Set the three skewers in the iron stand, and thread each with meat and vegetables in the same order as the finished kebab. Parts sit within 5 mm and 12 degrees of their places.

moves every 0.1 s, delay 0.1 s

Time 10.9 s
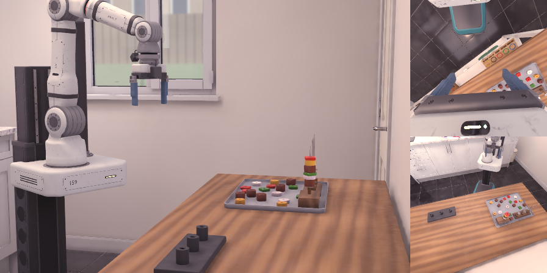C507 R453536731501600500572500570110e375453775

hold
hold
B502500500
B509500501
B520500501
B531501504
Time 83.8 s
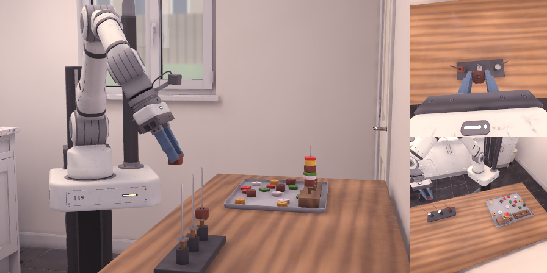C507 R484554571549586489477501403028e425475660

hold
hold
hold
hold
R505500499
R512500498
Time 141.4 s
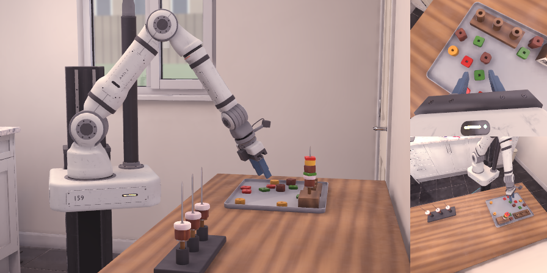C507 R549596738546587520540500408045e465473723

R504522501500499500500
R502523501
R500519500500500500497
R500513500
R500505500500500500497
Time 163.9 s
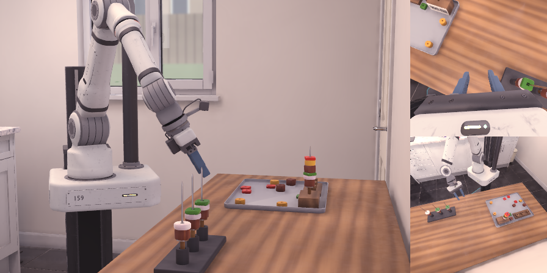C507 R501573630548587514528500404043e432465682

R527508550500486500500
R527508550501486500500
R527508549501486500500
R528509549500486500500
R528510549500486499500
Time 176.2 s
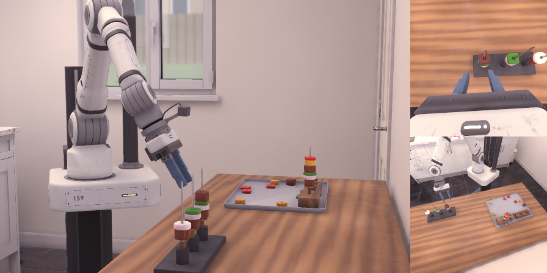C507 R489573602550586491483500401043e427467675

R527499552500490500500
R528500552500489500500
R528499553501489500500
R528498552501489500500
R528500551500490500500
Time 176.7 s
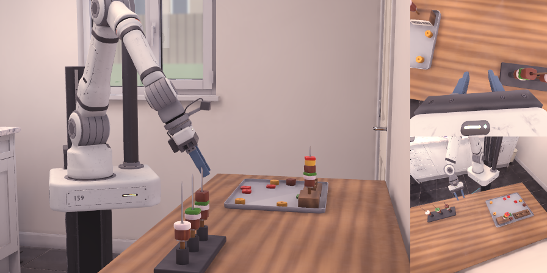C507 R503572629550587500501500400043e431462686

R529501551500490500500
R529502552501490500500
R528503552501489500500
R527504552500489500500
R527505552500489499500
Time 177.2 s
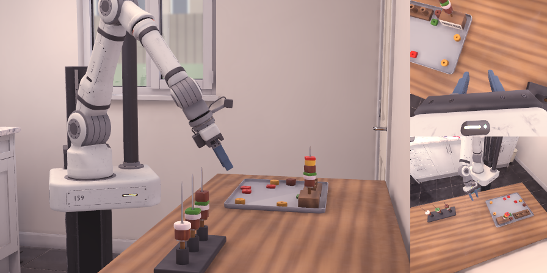C507 R517573655548587510520500402043e436461695

R528505551501490499500
R528507550501490500500
R528508551500489500500
R528509551500489500500
R528508551500490499500
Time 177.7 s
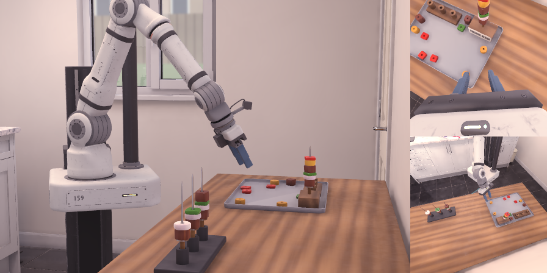C507 R531577682546587518538500407043e445463701

R527509550501490500500
R527510551501490500500
R527511550500489500500
R527511550500489499500
R527511550501490499500
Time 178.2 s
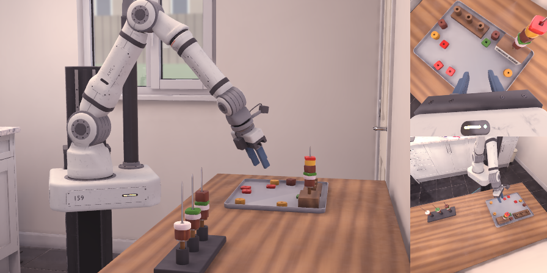C507 R545582708542587526554500416043e457468708

R527511550501490500500
R527512550500490500500
R527512550500490500500
R527513550501490499500
R527513550501489499500
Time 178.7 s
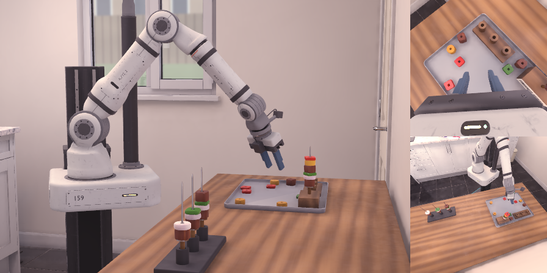C507 R559588734536587534568500427043e470477718

R527513549500490500500
R525512546500491500500
R522511541500491500500
R518509533501493499500
R513506523501495499500
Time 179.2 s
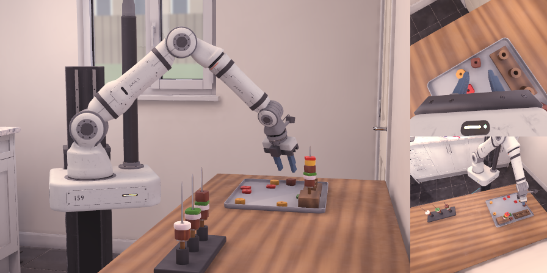C507 R572595758530587539580500440043e482489728

R507504514
R503501505500499500500
hold
hold
hold
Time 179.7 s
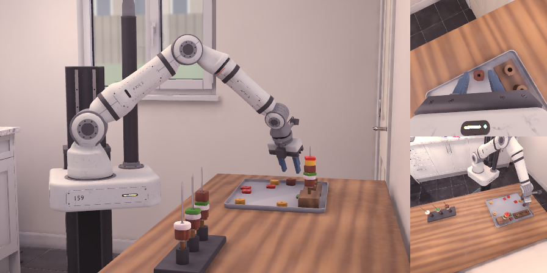C507 R575596763529587541582500442043e483492729

hold
R501502501500502500497
R501506502500505500500
R501513502500505500500
R501517501500504500497
R501516500
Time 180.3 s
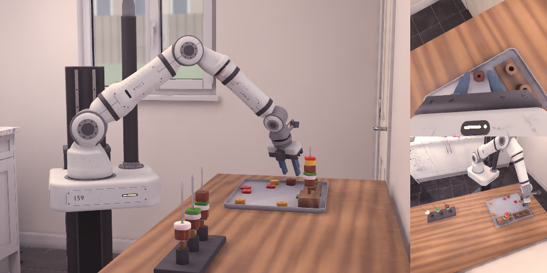C507 R575601763531587539578500438037e485493730

R500511500500501500497
R500505500
R500502500500500500497
hold
R500500500500500500497
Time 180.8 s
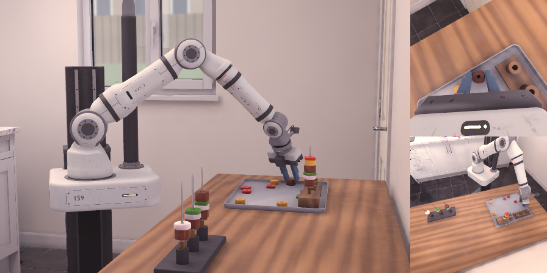C507 R575604763531587539578500437031e486495730

hold
hold
R500499500500500500497
hold
R500499500500500500496
R500500500500500500509
R500500500500500500509
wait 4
R500492500
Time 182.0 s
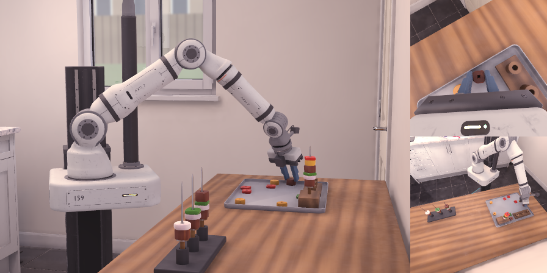C507 R575604763531587539578500437028e486495730

R500483499
R498470495
R495463489500502500500
R488462476500504500500
R482468464500506500500
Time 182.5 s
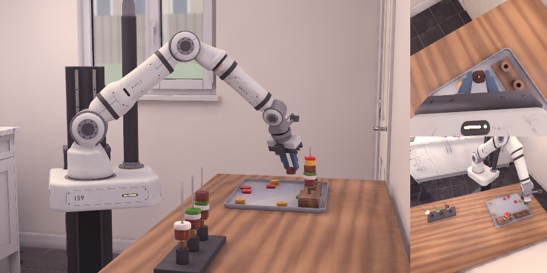C507 R573589759532587538576500435028e479486728

R478475454500507500500
R477481451500508500500
R476483450500509500500
R476483450500509500500
R476483450499509501500
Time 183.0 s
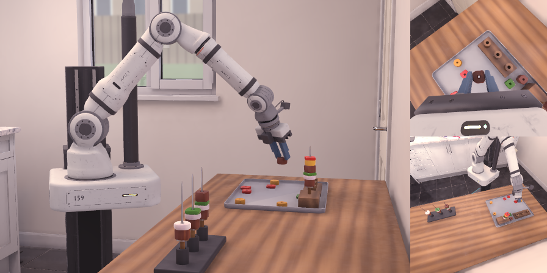C507 R561579734538586533566500425028e465473717

R476484450499508501500
R476483450500508500500
R476483449500508500500
R476483449500509500500
R476484450500509501500
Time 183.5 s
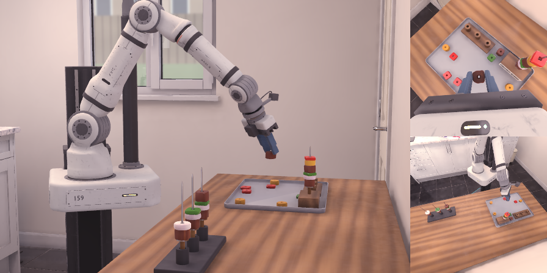C507 R549570708543586527554500416028e451465709

R476483450500509501500
R476483450499508501500
R476484450499508500500
R476484450499509500500
R476485449500509500500
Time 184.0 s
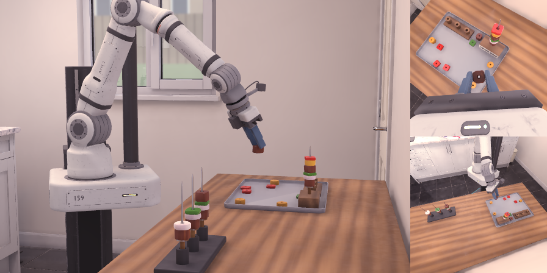C507 R537562682546586520540500408028e440461703

R476485449500509500500
R476487449500508500500
R475487448499509501500
R475488448499509501500
R475488448500509500500
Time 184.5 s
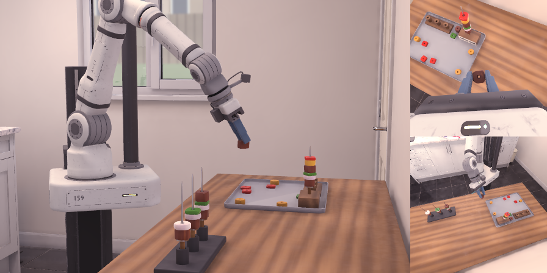C507 R524555655548587513525500403028e432459698

R475490448500509500500
R475491448500509500500
R475492448500509500500
R475492448499509500500
R475494448499509500500
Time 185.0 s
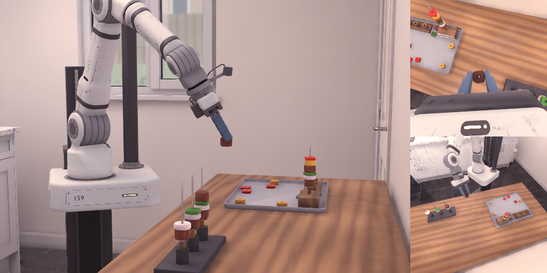C507 R511550628550586505510500400028e429461690

R475496448500509501500
R475497447500509501500
R475498447500509500500
R474499447499509500500
R474501447499509500500
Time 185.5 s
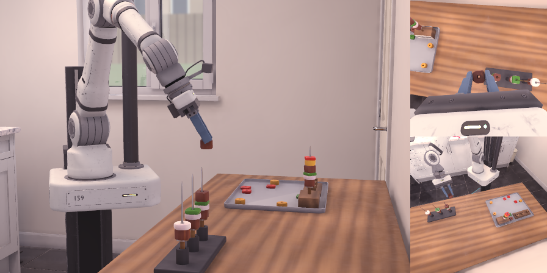C507 R498549601550587497494500400028e427465678

R475503447499509500500
R475505449500508500500
R477506454500508500500
R480506460500507500500
R486505471499505500500
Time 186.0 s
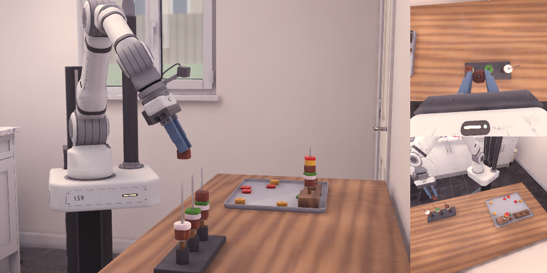C507 R486551576549587491480501402028e426473664

R491504481499503500500
R495502491
R499500497500501500500
R500499500
hold
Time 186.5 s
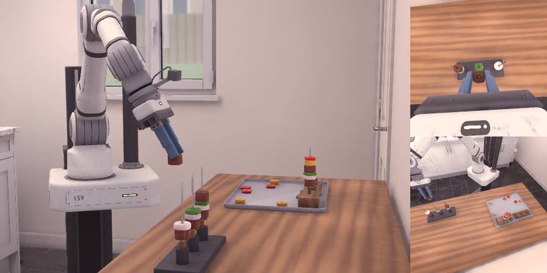C507 R484552571549587489477500403028e425475661

hold
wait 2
R506500499
R512500498
R519500497
R522501496
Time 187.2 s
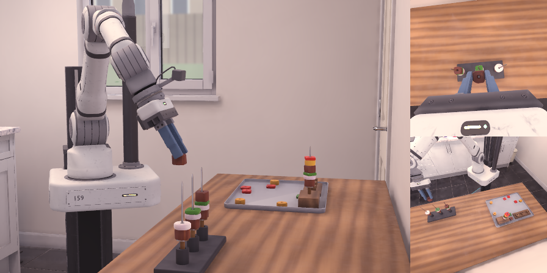C507 R488552570549587489477500403028e427476660

R518504496
R512510498
R505512499
R502512500
R500514500
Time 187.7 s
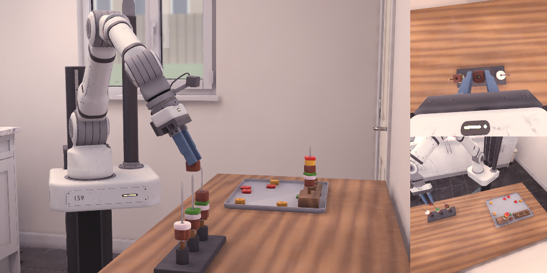C507 R494556569549587489477500403028e431479657

R500517501
R499525501
R500531501
R500535500
R500532500
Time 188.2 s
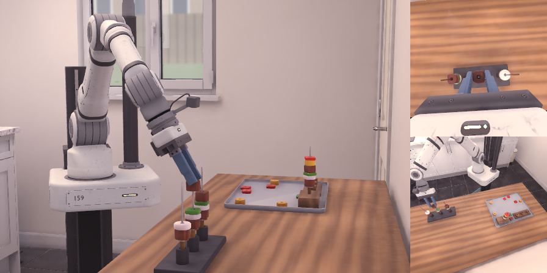C507 R494570569549587489477500403028e432483654

R499524500
R499514500
R500506500
hold
hold
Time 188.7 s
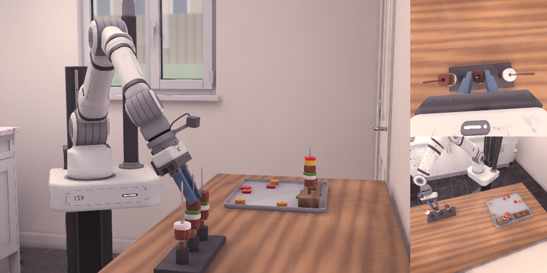C507 R494577569549587488477500403028e433485652

hold
R500500501500500500517
hold
R500500500
hold
hold
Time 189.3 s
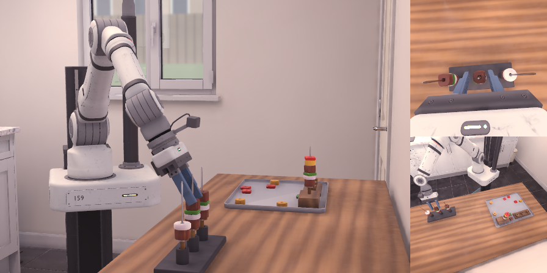C507 R494577569549587488477500403045e433485652

hold
R496498501
R490495503
R480489506
R471483510
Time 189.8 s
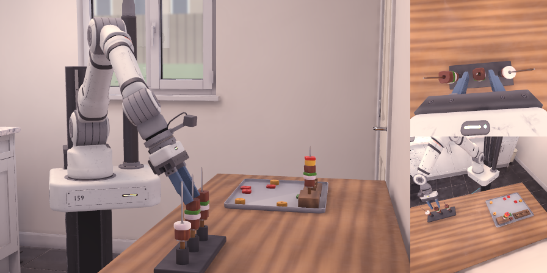C507 R490575570549587488477500403045e430483653

R472483522500498500500
R483488539500496500500
R498494551500495500500
R508499556500494501500
R512501557500494501500
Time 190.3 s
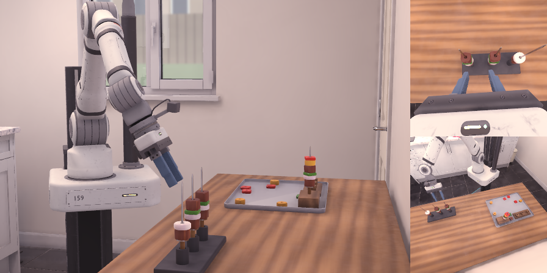C507 R483570590549587491483499401045e425470667

R514502557501494500500
R515502557501494500500
R516504556501493500500
R517506555500493500500
R519508554500493500500
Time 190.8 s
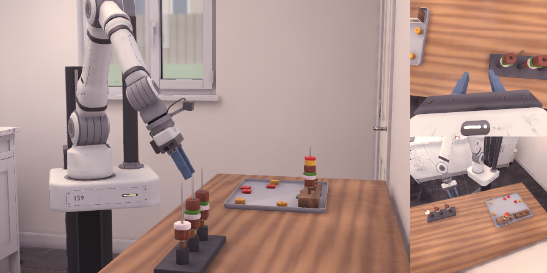C507 R491573619550587497494500400045e426463682

R520510553500494500500
R521512553501494500500
R522513552501494500500
R523513551500493500500
R524515550500493500500
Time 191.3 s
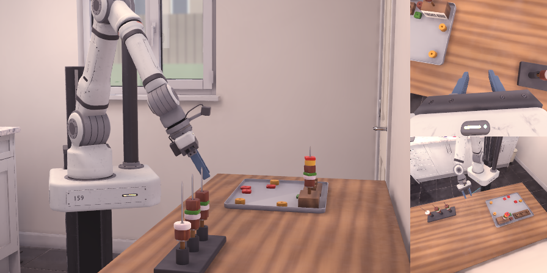C507 R502579646550587502505499400045e430461691

R525516550500493500500
R525517550501494500500
R525517549501494500500
R525518548500494499500
R526519548500494499500
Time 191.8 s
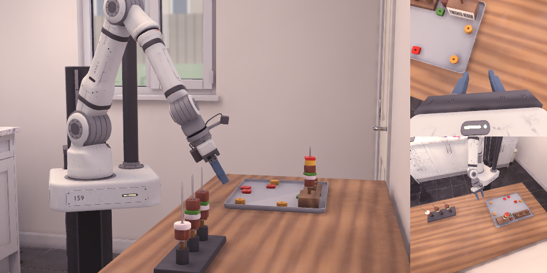C507 R515588671549587508516499401045e440462697

R525518545501494500500
R523516540501494500500
R518513531500496500500
R512509522500497499500
R507504512
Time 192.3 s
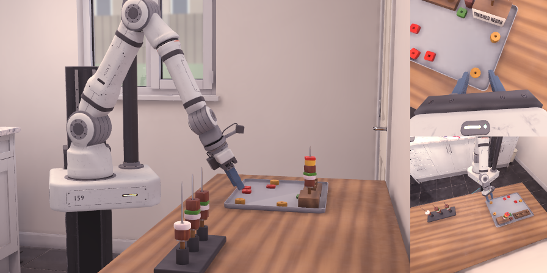C507 R525595690548587512524500403045e451466701

R503502505
R501500501
hold
hold
hold
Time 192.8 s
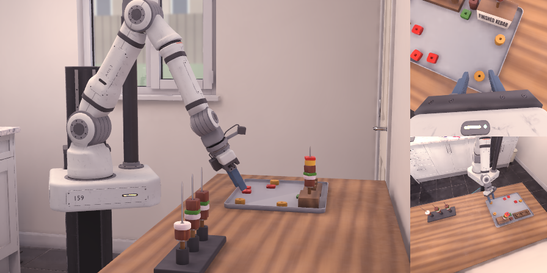C507 R526596691549586512525500403045e452467701

hold
R501507500500500501497
R501515500500500501496
R502521500
R501521499500500500497
R500517500
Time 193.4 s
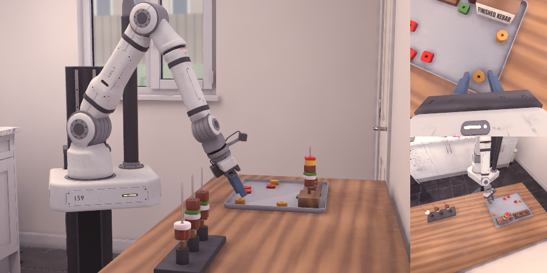C507 R527603691548587512525500403039e458471699

R499512500500500500497
R499506500
R500501500500500499497
hold
R500500500500500500497
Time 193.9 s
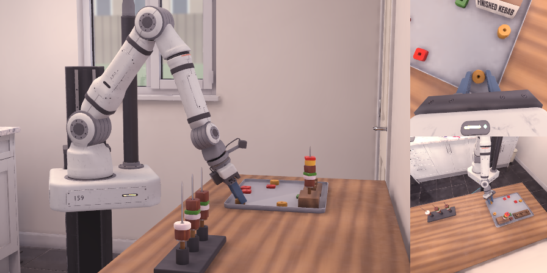C507 R527606691549587512525500403033e460473698

R500500500
hold
hold
R500492500
R500482499
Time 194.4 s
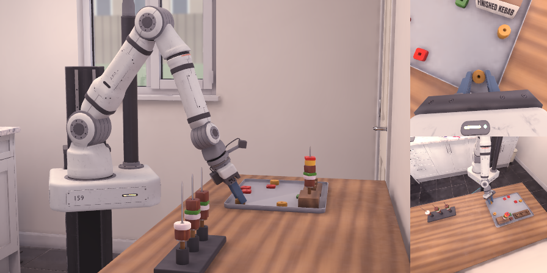C507 R527606691548587512525500403031e460472698

R498468496500501500500
R496460489500502500500
R491459476500503500500
R487462464500505500500
R483467455500507500500
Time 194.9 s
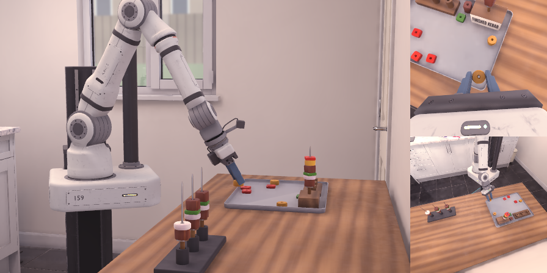C507 R523587682549587510521500402031e444463700

R481470451500507500500
R481473450500507500500
R481474449500508501500
R481477449500508501500
R481478448499507500500
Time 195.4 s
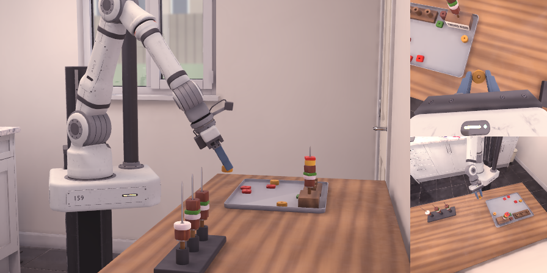C507 R513573656550587504507501400031e432460697

R480480447499507500500
R480481446500508500500
R480483446500508500500
R480484446500508500500
R479485446499507500500
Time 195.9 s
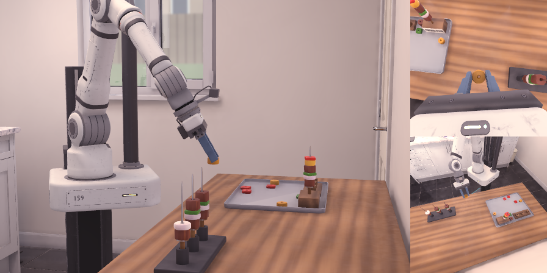C507 R503563629550587497494501400031e427460690

R479486446499507500500
R479487446500507500500
R480488446500508500500
R481489450500507501500
R483491457499506501500
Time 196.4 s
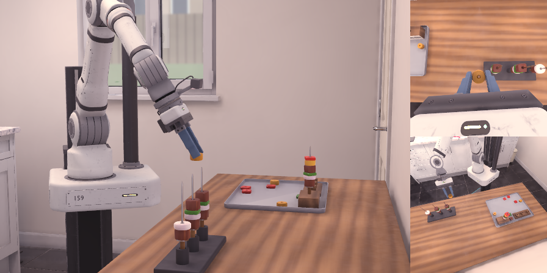C507 R493557601549587491482501402031e426464679

R488494468499504500500
R492496479499503500500
R496497490500502500500
R499499497
hold
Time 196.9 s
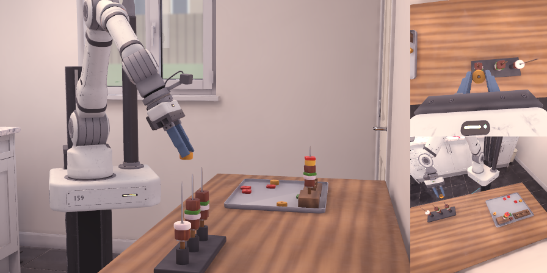C507 R489555591548587489477500403031e425466674

hold
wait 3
R505500499
R511500498
R518500497
R521500497
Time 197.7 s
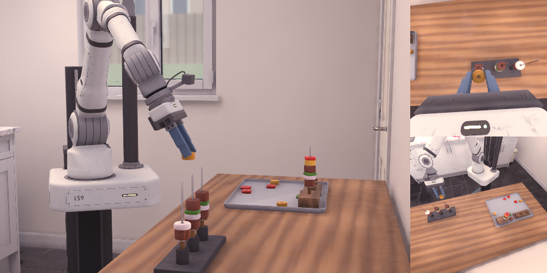C507 R492555591548587489477500403031e427467673

R518504498
R512509498
R505512499
R501512500
R500512501
